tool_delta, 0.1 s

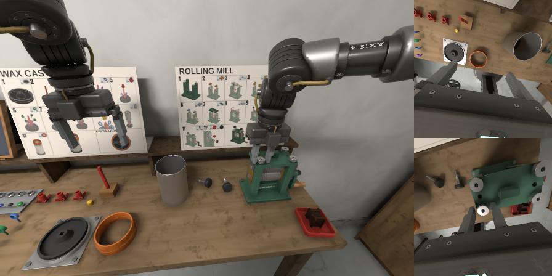R 173 312 387, 0 100 0, 100 0 10, 34. L -268 205 322, 0 100 0, 100 0 10, 110. Base. Camera 498, 0 52 85, 100 0 0

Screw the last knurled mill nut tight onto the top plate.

R500500500500500486500 L500500500 B500500500
